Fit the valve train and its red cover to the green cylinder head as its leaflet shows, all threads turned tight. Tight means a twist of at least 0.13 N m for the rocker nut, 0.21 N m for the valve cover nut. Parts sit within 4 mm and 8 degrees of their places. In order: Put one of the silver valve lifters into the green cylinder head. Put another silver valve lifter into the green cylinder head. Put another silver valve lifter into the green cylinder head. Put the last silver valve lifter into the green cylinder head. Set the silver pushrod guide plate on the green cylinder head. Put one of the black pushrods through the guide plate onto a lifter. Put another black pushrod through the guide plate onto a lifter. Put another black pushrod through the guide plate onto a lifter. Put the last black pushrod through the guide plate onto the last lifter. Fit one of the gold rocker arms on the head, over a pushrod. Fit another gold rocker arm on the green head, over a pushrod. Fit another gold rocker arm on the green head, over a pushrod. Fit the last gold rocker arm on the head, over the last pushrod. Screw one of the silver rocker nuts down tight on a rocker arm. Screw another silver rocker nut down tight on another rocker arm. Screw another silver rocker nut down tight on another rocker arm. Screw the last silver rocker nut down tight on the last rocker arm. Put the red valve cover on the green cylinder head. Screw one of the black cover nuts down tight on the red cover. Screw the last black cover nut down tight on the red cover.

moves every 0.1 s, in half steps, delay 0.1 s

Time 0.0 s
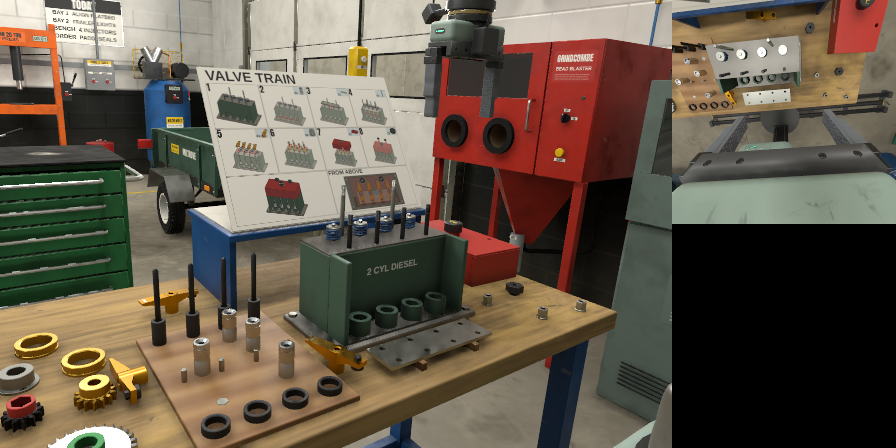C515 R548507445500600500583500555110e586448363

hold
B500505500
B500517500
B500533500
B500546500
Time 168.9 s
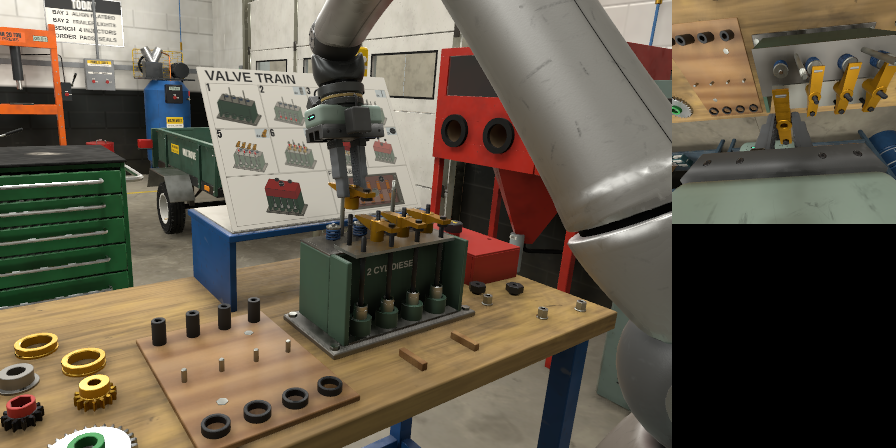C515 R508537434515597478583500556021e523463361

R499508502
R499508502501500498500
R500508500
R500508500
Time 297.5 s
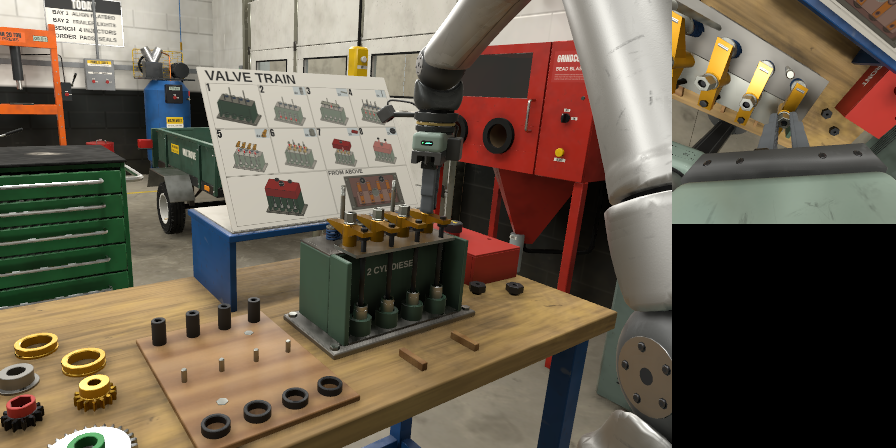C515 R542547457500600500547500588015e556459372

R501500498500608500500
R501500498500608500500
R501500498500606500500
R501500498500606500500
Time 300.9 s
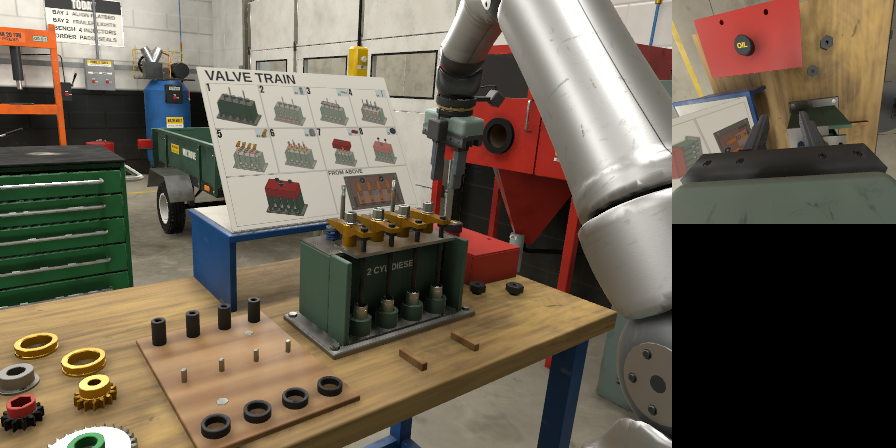C515 R555540486500598518554515417043e549471386

R533540576517438485504
R531548574516438482500
R534552571516440482504
R531554569515440481500
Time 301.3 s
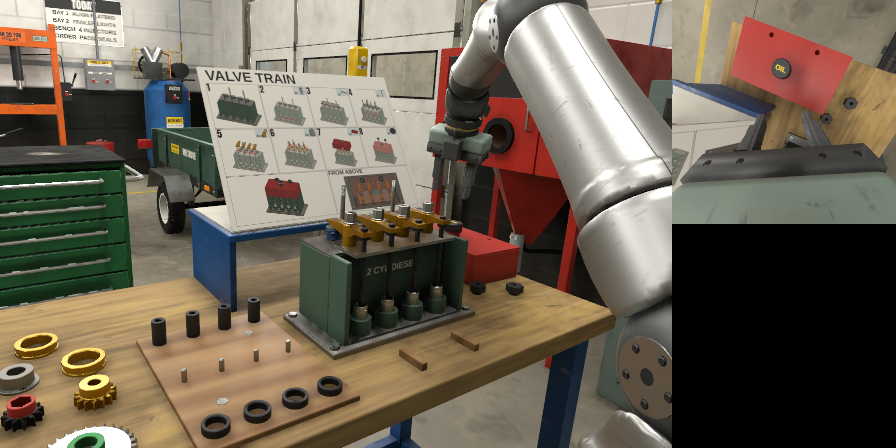C515 R562549503500596529587514453052e555481397

R529552565516444479500
R523540553513456483500
R516528538510468487500
R507516520506482492500
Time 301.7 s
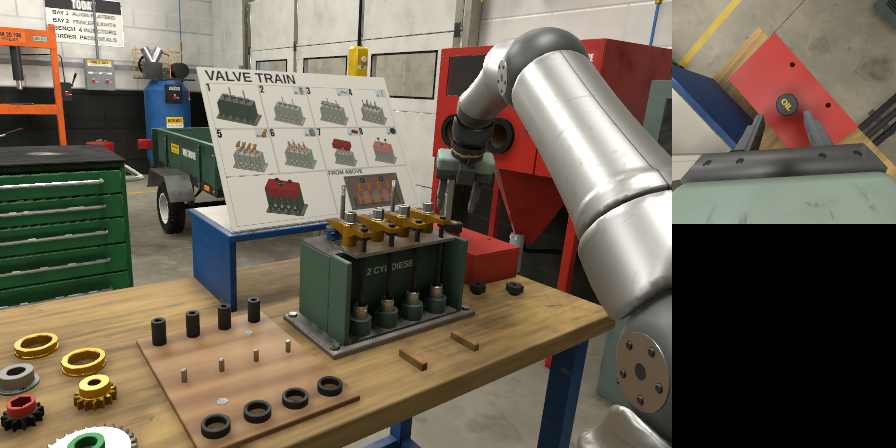C515 R569560517499592538600503494056e562493405

R502506507502494497503
hold
hold
R498500499
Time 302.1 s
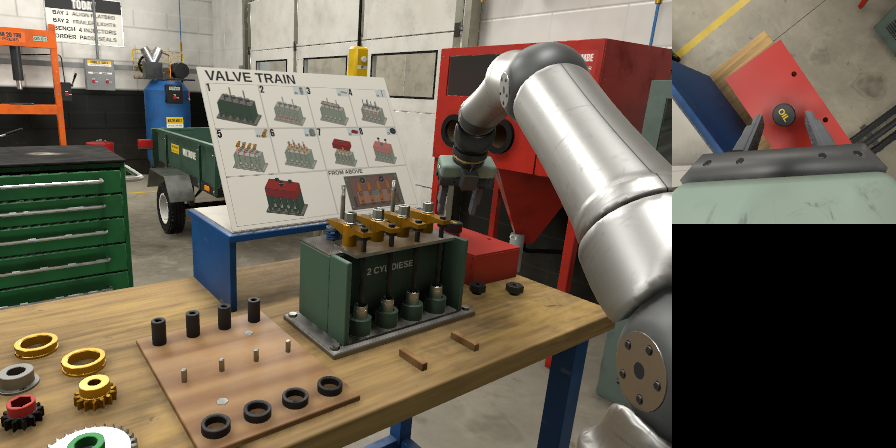C515 R570562520499591541600500502059e563496406

hold
hold
hold
R500516503
R500530507
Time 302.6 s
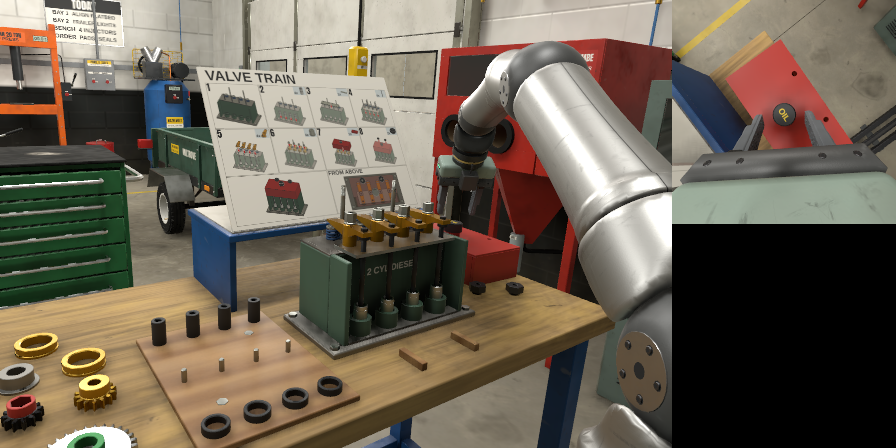C515 R569562519499591541600500502059e563495406

R500536510
R500532507
R501532506
R501528506
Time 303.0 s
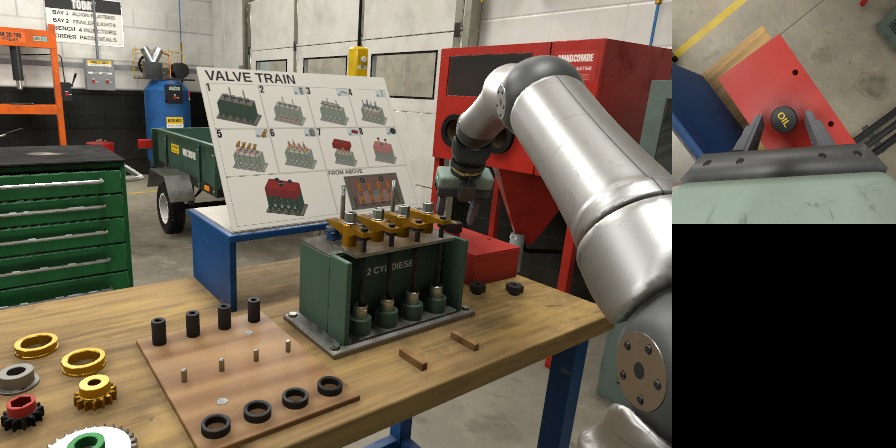C515 R569569521499591541600500502059e563500408

R499518504
R499506502500500500460
R500500500500500500460
R500498500500500500460
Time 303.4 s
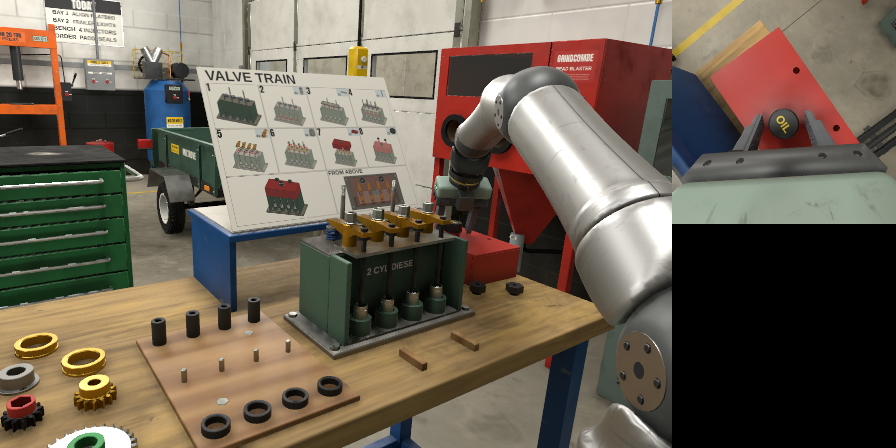C515 R569573522499591540600500502051e563502409

R500498500500500500490
R500498500500500500490
R500498500500500500490
R500494500
R501476498
R502450497
R510424487
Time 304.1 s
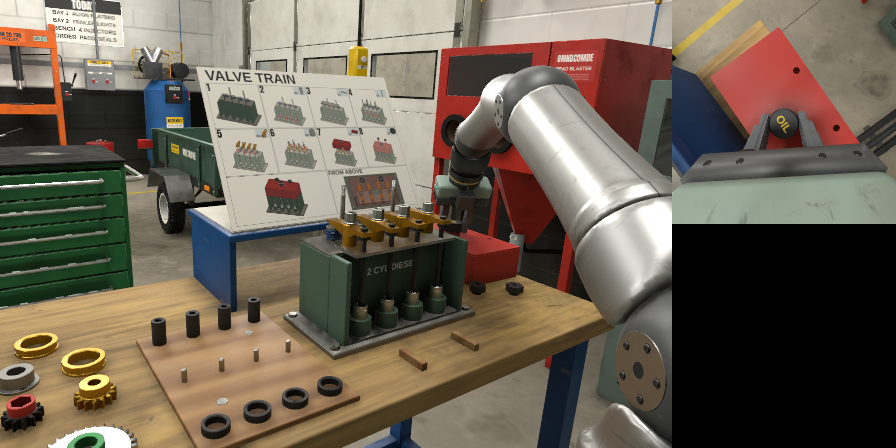C515 R569572522499592540600500502039e563502409

R517408475
R521400466
R524400463
R525402464
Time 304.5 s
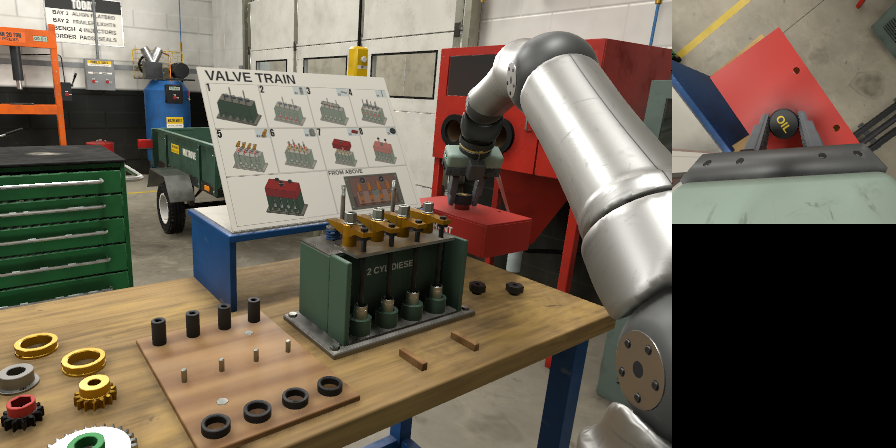C515 R573554517499592540600500502039e565491404

R525400464
R524400463
R522402461
R514404455
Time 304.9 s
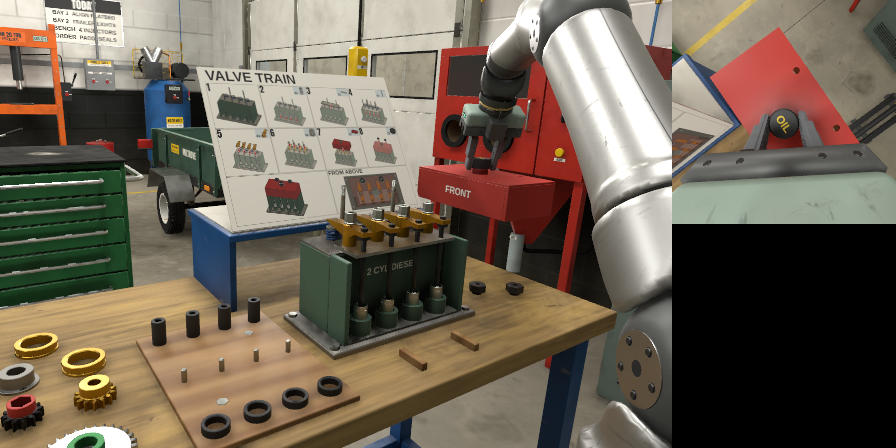C515 R578533509499592540600500502039e567479395

R503408450501496498500
R487420442497484498500
R470440437494468495500
R453458434492452494500
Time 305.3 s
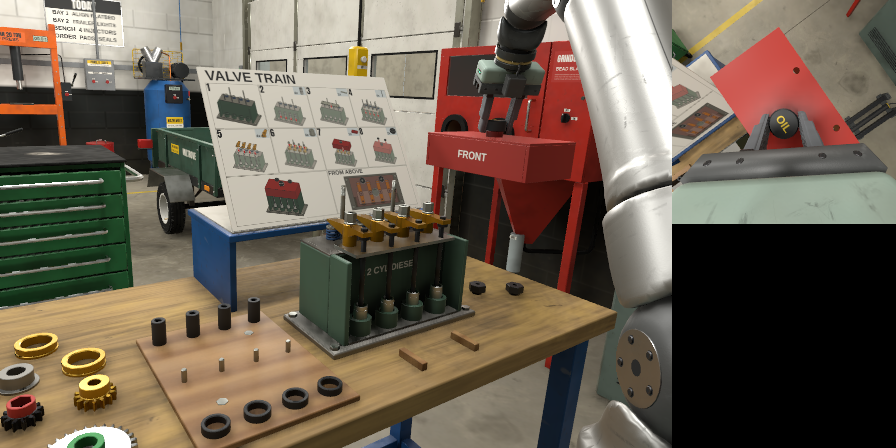C515 R578514498498592539600499507039e567469386

R441472432489440494500
R429486431488434496500
R421496429490434497500
R416500426493436500500
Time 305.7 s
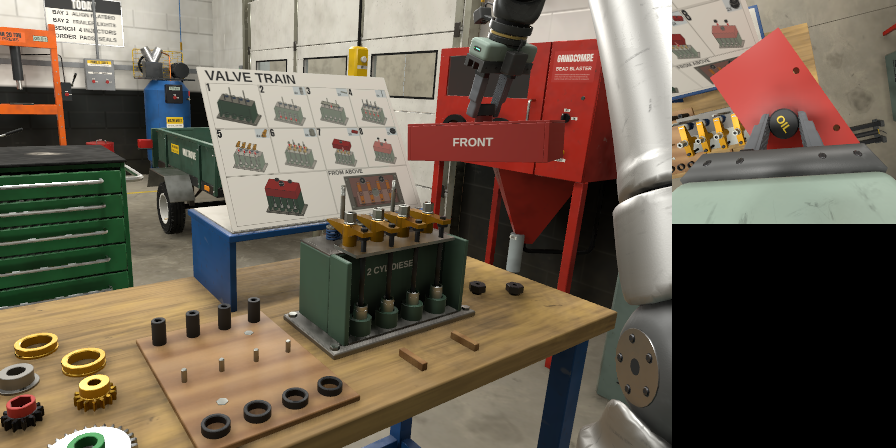C515 R566508483486595528587498549039e567462377

R415502427496436502500
R416502428498436506500
R417500427500438507500
R417500427501438508500
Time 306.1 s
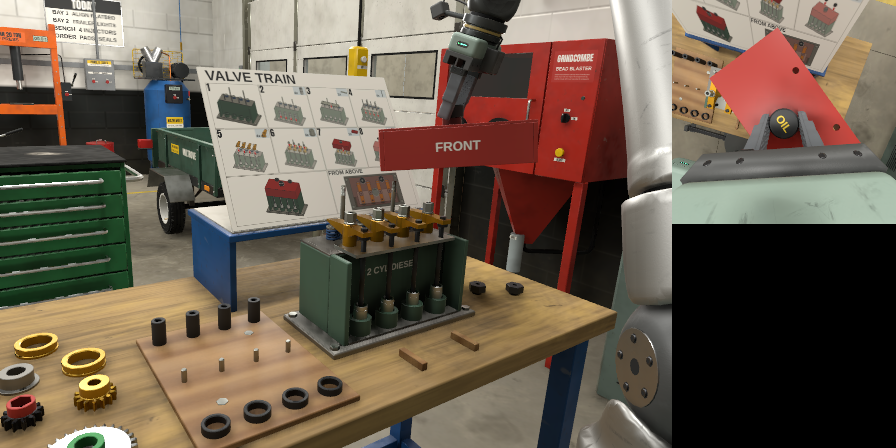C515 R547509467474596515553501585039e566456368

R418500430501438511500
R424502435503444512500
R435506443505452514500
R460516464503470510500
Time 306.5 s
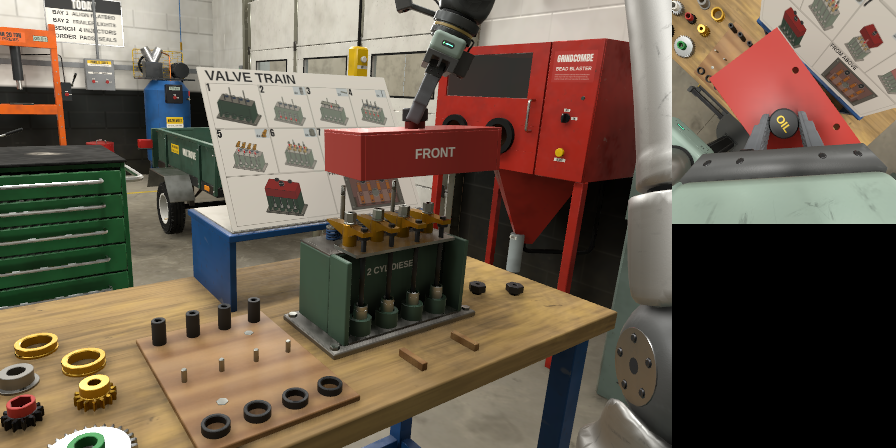C515 R530510451463593501508502600039e564453361

R484522485502486504500
R496514495
hold
R502496501
